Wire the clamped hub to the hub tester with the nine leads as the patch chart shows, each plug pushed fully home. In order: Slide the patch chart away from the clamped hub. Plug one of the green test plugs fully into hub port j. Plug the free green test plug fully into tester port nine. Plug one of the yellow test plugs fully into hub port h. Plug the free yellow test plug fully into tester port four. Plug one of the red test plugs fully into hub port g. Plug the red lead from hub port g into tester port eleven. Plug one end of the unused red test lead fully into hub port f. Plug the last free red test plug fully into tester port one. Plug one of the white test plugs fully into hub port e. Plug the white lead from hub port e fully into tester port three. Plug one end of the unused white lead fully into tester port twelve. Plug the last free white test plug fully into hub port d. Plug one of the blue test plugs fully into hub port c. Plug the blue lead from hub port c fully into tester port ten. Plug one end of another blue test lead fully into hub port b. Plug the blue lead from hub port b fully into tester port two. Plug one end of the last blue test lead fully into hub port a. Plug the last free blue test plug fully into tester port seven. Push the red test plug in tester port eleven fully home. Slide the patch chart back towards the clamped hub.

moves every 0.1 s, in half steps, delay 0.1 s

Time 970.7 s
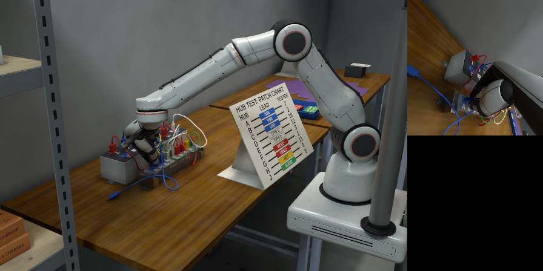C521 R455648587526590535436489576000t516547677i525571675m509564589r486561580l469560572e556545548

R504502507505500497500
R502504499514500493500
R496506491523500487500
R493508486523500487500
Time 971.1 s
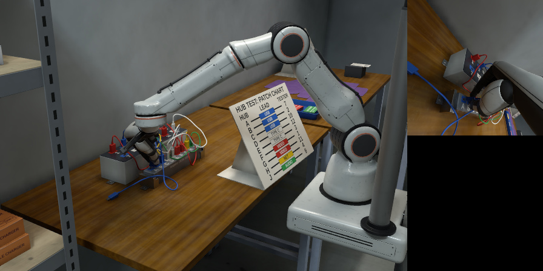C521 R455649587530585543435486575000t517547677i525571675m509564589r486561580l469560572e552549546

R494508487519500490500
R500506493512500492500
hold
hold
